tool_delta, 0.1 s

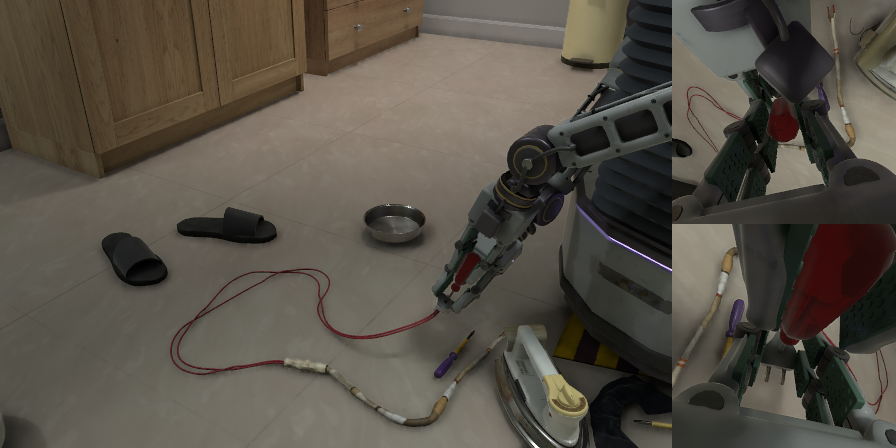R 189 650 896, -69 59 -42, -69 -37 62, 33. L 213 569 872, -32 93 19, 70 37 -62, 26. Camera 756, -1 49 87, 100 2 0

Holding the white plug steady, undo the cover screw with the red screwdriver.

R501500499500500500467 L501501498500500500474
